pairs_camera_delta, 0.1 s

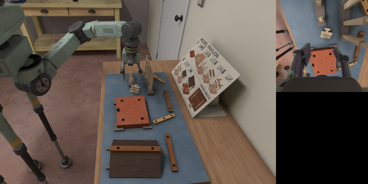R -35 -81 904, -3 76 65, 100 5 0, 70. Base. Camera 670, 3 -76 -65

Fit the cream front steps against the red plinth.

position x=+17 y=+20 z=+41 rotation rx=-0.3 ry=+6.9 rz=+5.8 | base forward=+0 left=+0 turn_left=+0.0
